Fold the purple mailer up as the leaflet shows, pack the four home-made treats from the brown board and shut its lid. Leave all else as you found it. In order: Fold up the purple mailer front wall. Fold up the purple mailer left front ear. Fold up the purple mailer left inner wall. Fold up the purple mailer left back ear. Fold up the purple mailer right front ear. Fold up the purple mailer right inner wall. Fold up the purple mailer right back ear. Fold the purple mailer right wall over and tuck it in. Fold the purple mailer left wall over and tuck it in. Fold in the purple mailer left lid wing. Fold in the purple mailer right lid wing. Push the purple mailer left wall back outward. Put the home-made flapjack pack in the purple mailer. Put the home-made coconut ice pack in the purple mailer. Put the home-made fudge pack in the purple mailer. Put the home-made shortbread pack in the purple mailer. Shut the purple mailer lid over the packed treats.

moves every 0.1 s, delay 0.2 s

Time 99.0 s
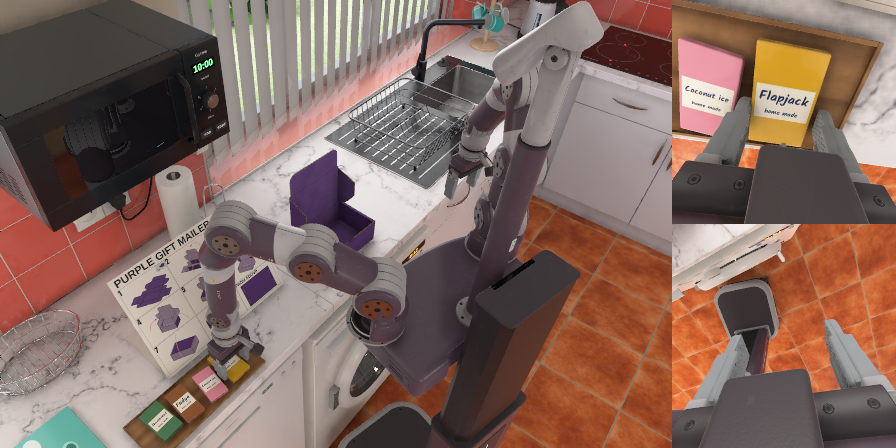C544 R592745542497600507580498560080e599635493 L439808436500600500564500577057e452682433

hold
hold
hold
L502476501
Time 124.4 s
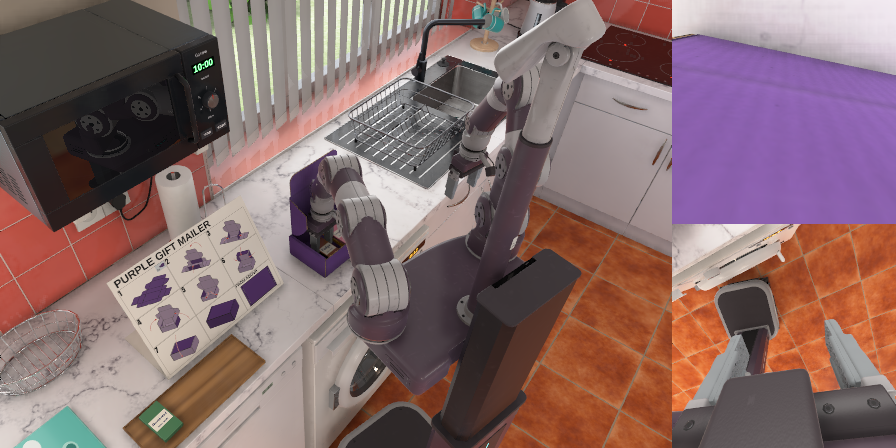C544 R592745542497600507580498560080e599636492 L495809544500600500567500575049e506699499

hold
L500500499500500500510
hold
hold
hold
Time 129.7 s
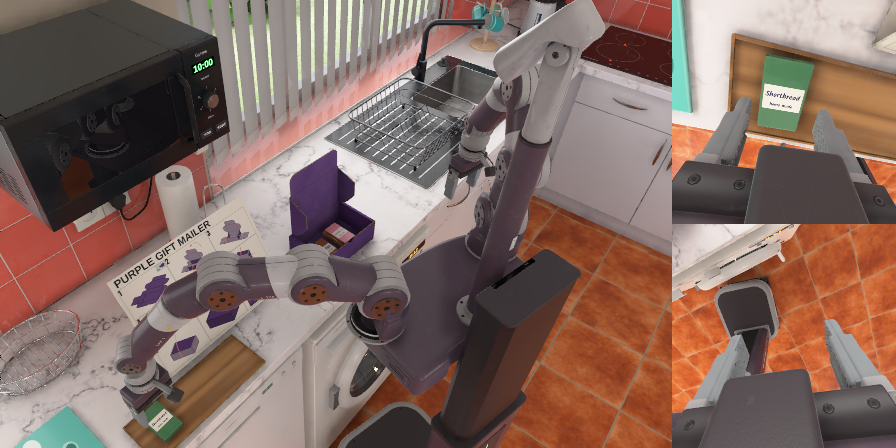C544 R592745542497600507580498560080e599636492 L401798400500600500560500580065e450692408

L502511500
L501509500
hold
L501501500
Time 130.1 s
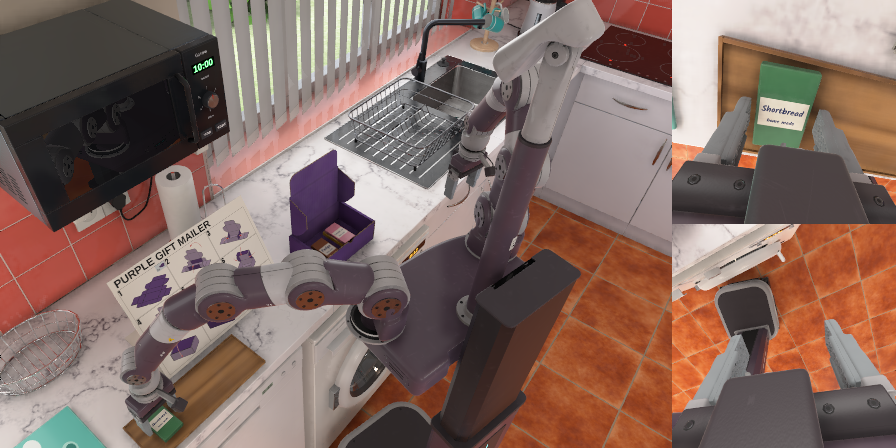C544 R592745542497600507580498560080e599636492 L401807400500600500560500580065e448699408

hold
L502499500500500500481
hold
hold
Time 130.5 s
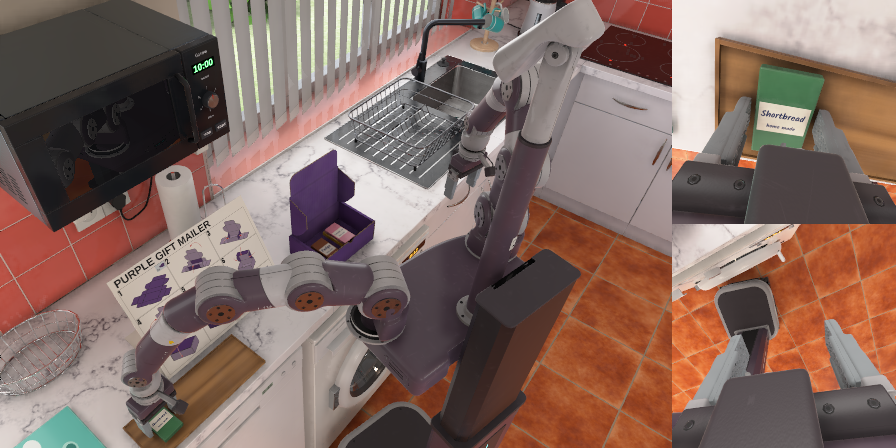C544 R592745542497600507580498560080e599636492 L401808400500600500560500580065e448700408

hold
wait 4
L502475501
L504453504
L513445513
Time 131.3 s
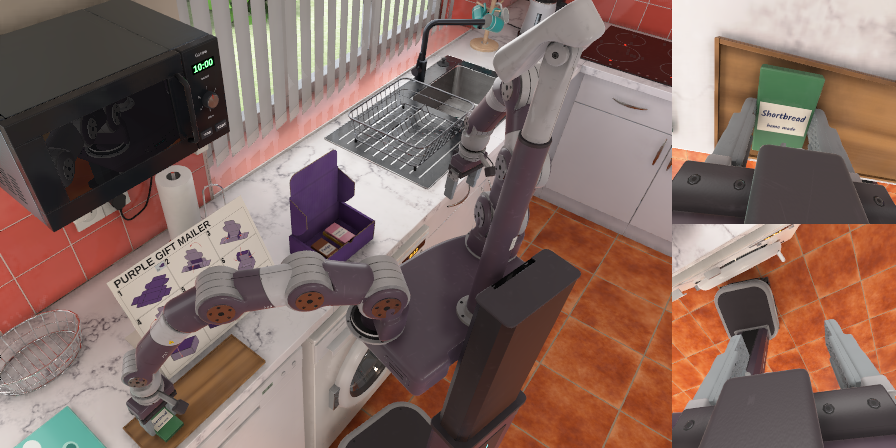C544 R592745542497600507580498560080e599636492 L401808400500600500560500580054e448700408

L524452523
L531463531
L536475536
L539486540
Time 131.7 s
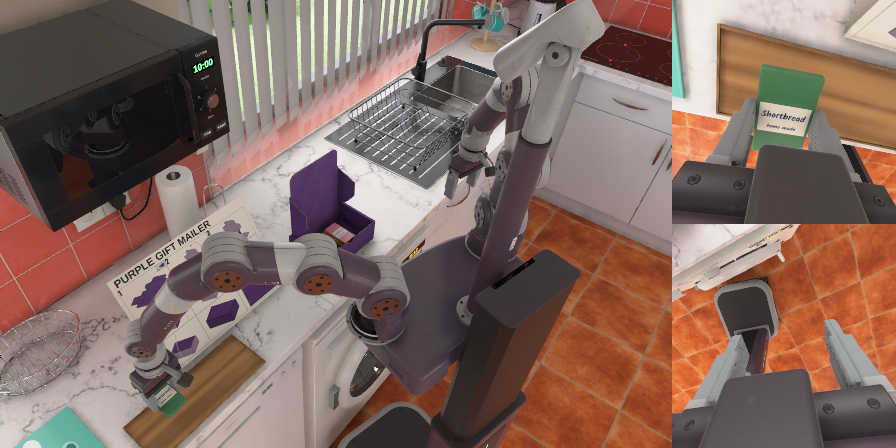C544 R592745542497600507580498560080e599636492 L407787406499600500560501580054e453681412

L540492542
L541496543
L541497544
Re500501500 L541497544e513485529
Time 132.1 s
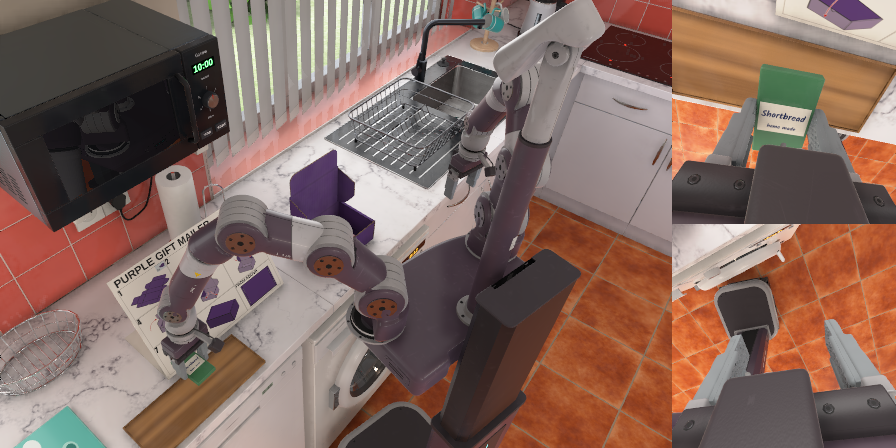C544 R592745542497600507580498560080e599636492 L422782423499600499560501580054e460668421

L541497544
L540498544
L540499544
L540498544
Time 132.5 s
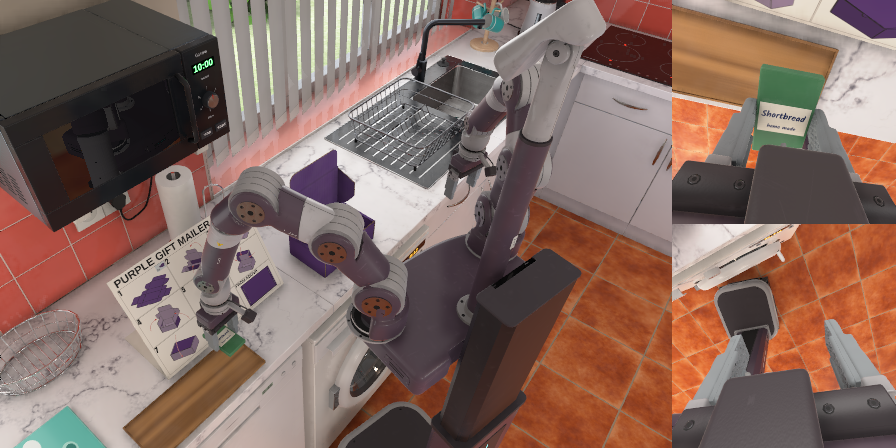C544 R592745542497600507580498560080e599636492 L438782442499600499560501580054e466661434

L540498545
L540498545
L540499544
L539499545
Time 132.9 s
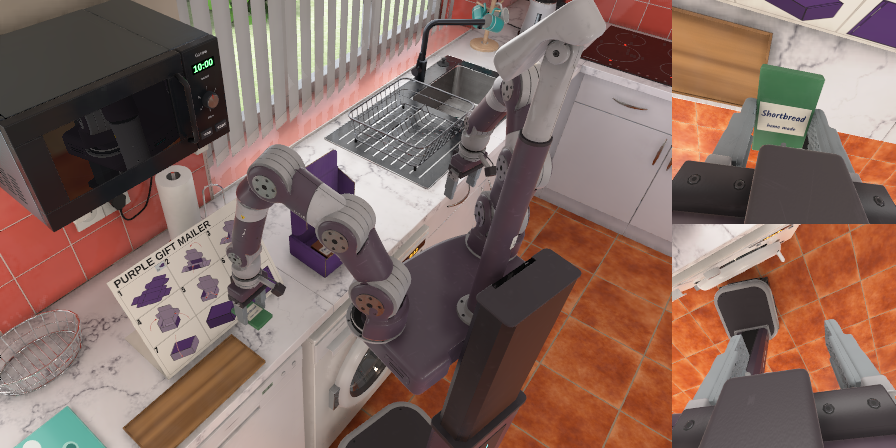C544 R592745542497600507580498560080e599636492 L453781461499600499560501580054e474659447

L539499545
L539498545
L539499545
L538499545
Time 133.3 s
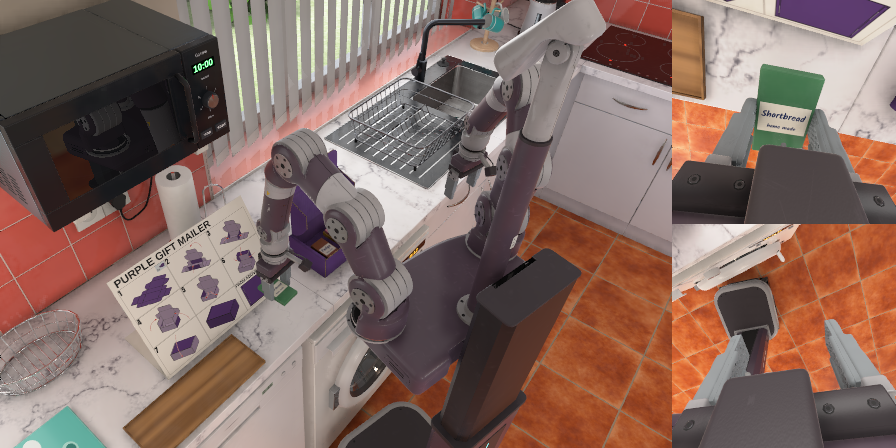C544 R592745542497600507580498560080e599636492 L468781480499600499560502580054e484658461

L538499546
L537498546
L537499546502500499500
L536500547504502500500
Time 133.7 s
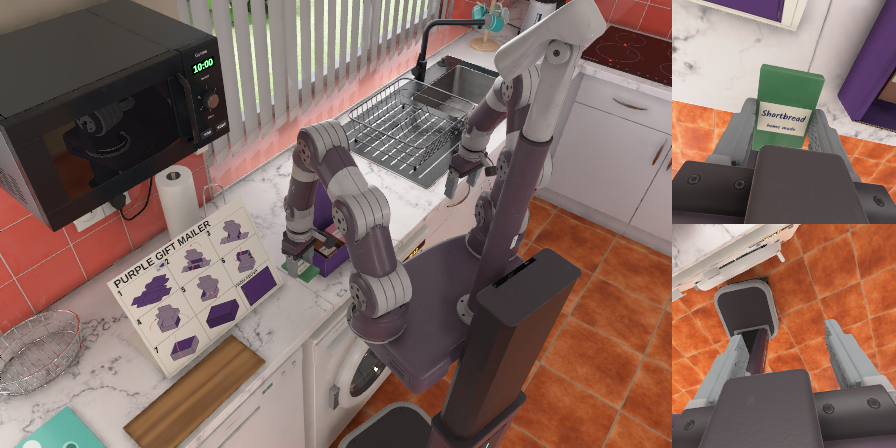C544 R592745542497600507580498560080e599636492 L482781499499600499560502580054e495660472

L534500549506505501500
L529502551507506501500
L523506553506506501500
L512515551501504499500
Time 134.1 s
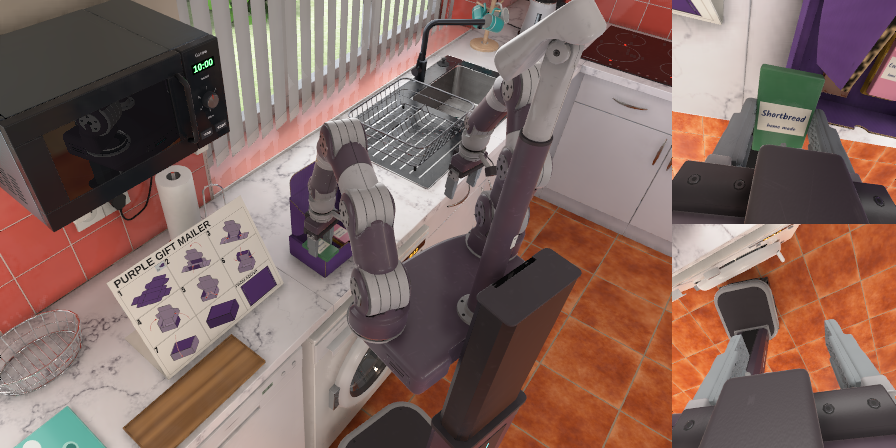C544 R592745542497600507580498560080e599636492 L496782519498600503563499578054e506664481

L503525544495502498500
L498537528495500498500
L497544512498500499500
L498537502
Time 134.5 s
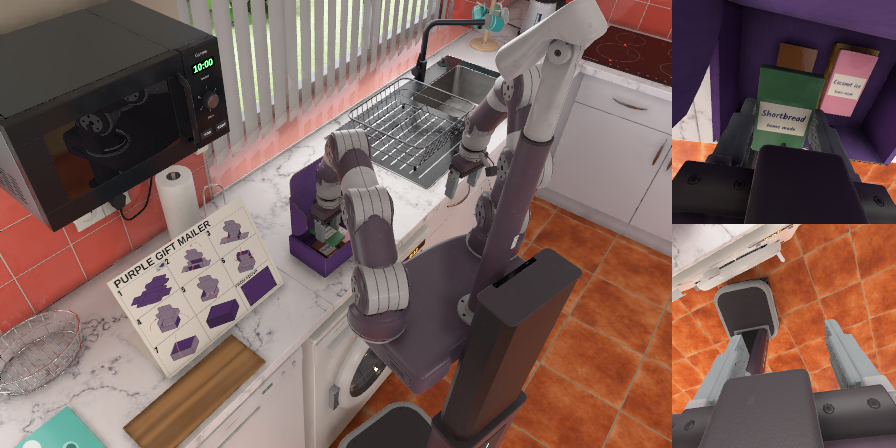C544 R592745542497600507580498560080e599636492 L499790539499600501567500575054e509677492

L500525499
L500516498
L500512499
L500507499
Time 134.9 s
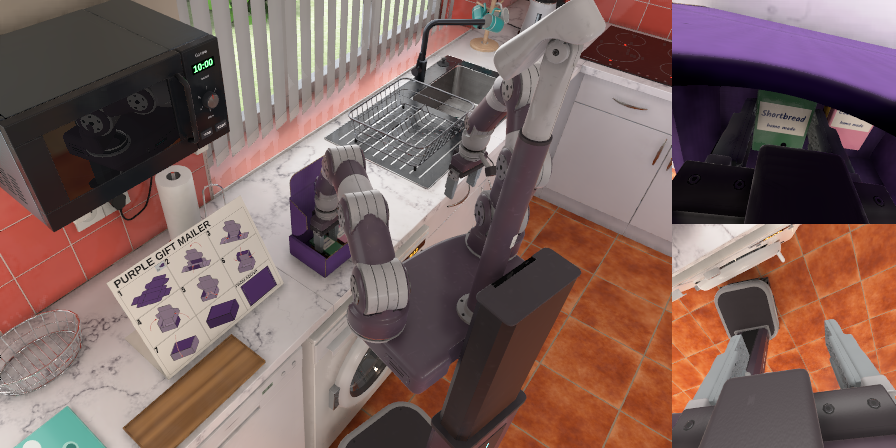C544 R592745542497600507580498560080e599636492 L499804541500600500567500575054e508691497

hold
hold
L500500498500500500510
hold
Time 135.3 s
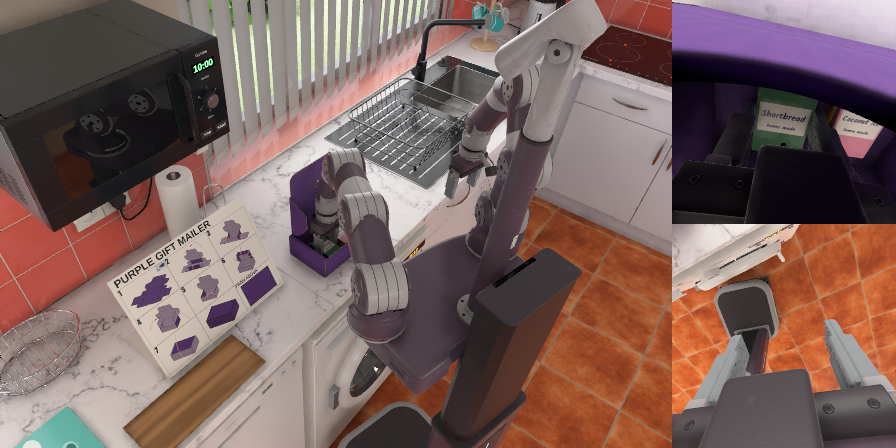C544 R592745542497600507580498560080e599636492 L499806541500600500567500575054e508694498

L500500499
hold
L500497499
L500489499
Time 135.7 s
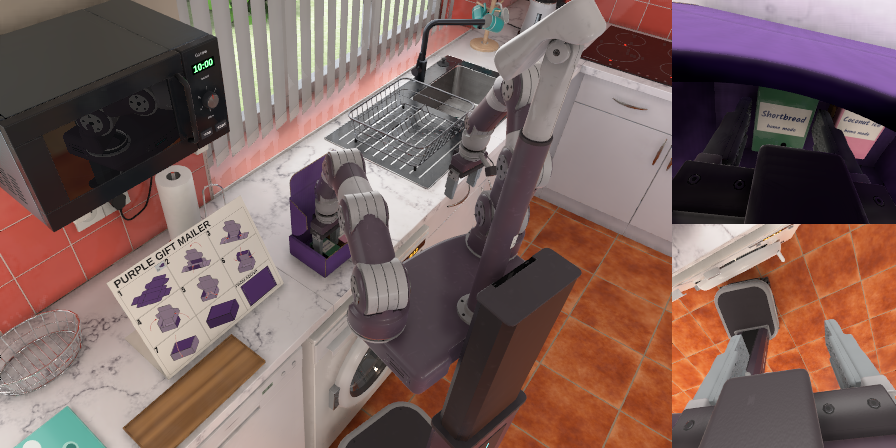C544 R592745542497600507580498560080e599636492 L499806541500600500567501575064e508694498

L500478498
L503463495
L506451493500502500500
L507445492501511502500
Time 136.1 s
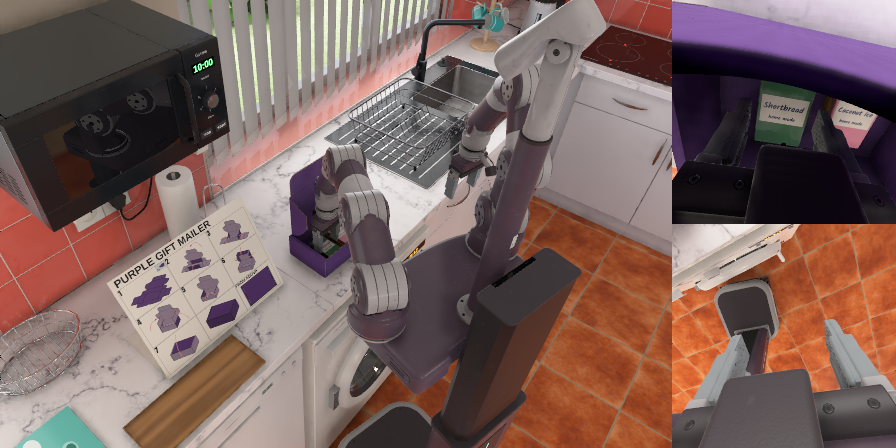C544 R592745542497600507580498560080e599636492 L499800540500600500567500575064e508691497

L506446493502521504500
L506451495503530506500
L505457497503536507505
L505461498504539508500
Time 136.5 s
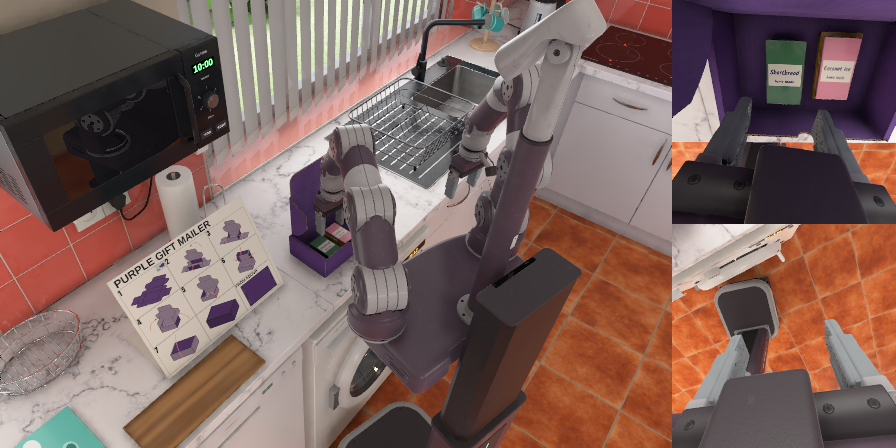C544 R592745542497600507580498560080e599636492 L502779538496600503580501560064e512673490

L504464499504540508500
L504465500504539509500
L503465501504539509506
L502464503503538510500
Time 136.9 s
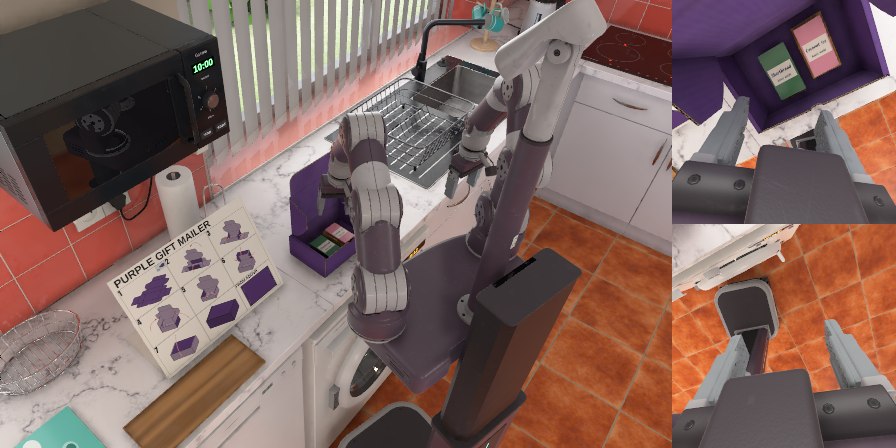C544 R592745542497600507580498560080e599636492 L504763538489598514599510509069e516659481

L499463506503538511503
L497463509504538512500
L495464513504538512504
L493466516504538512500
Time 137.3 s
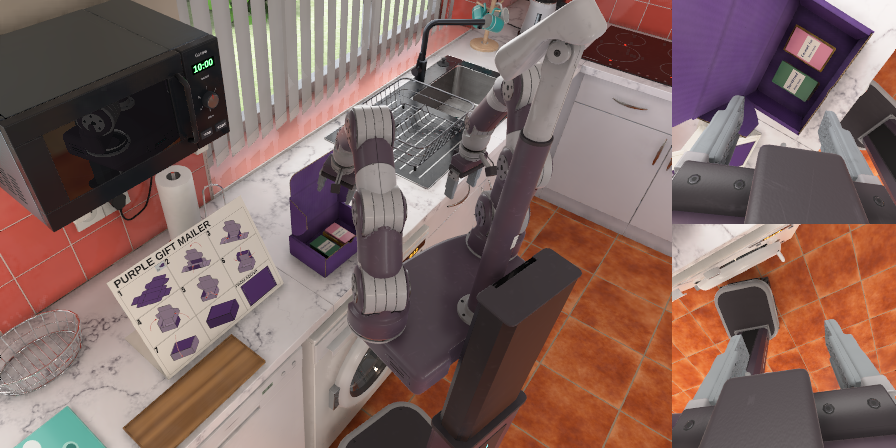C544 R592745542497600507580498560080e599636492 L504748540485595526586525456078e519650473

L491468519504538511504
L490472522504538511500
L488476526504536511500
L484482534503524508500
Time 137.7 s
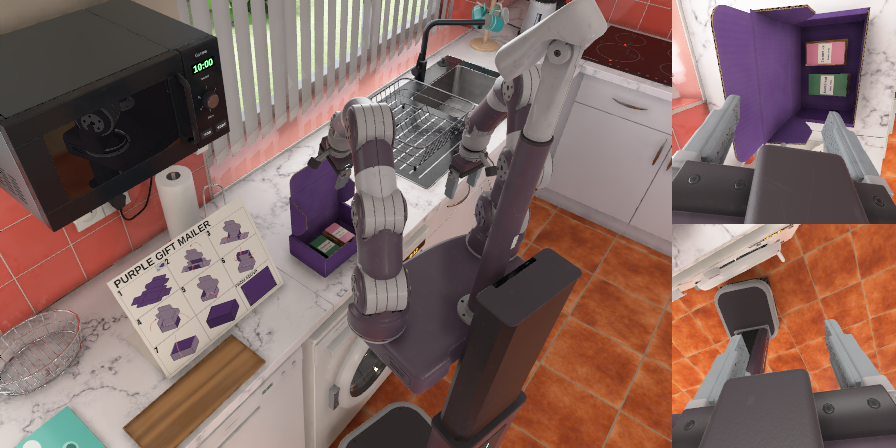C544 R592745542497600507580498560080e599636492 L501735548488591539545540420086e518646467

L478486542502511504500
L475490547501504501500
L475494545
L483497529
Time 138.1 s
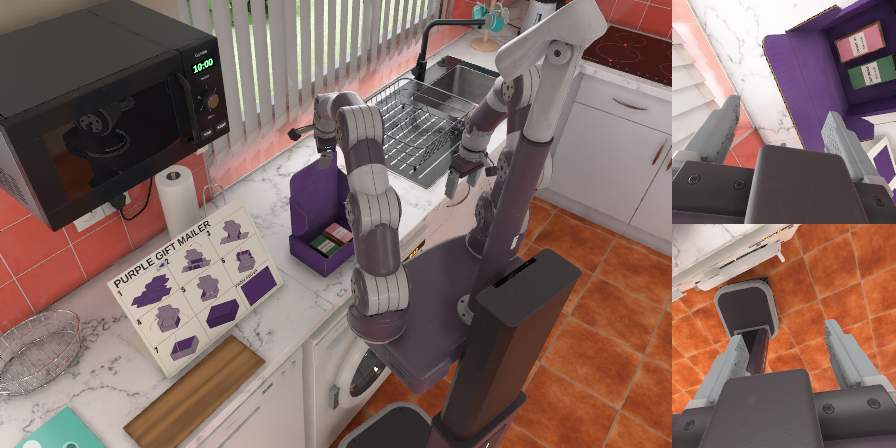C544 R592745542497600507580498560080e599636492 L493728563492589544516545412086e513650473

hold
hold
hold
hold
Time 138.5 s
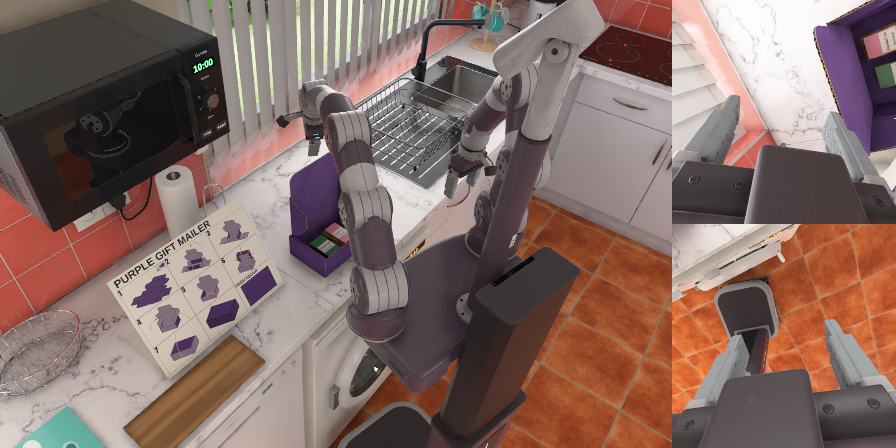C544 R592745542497600507580498560080e599636492 L487727574493589544516545412086e508660482

hold
L498501500
L498501499
hold
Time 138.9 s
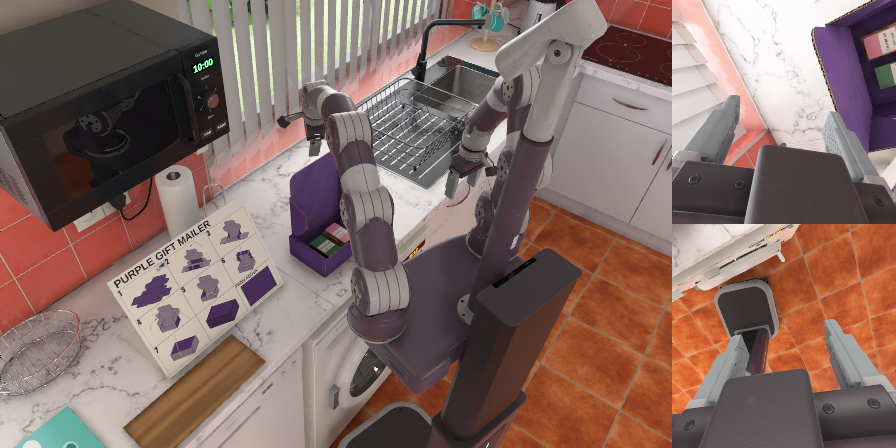C544 R592745542497600507580498560080e599636492 L487727573492589545516545412086e509659482

hold
hold
hold
Re500506494 L501504496e501505498
